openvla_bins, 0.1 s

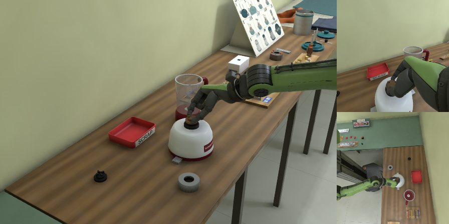R 71 10 1105, -61 76 20, -34 -49 80, 11, tips 16 28 124, 15 64 126, 7 44 68, -10 41 60. Base. Camera 656, 0 -88 -48

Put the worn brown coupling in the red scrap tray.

130 124 126 128 128 128 0 128 128 128 128 128 128 128 128 128 128 128 128 128 128 128
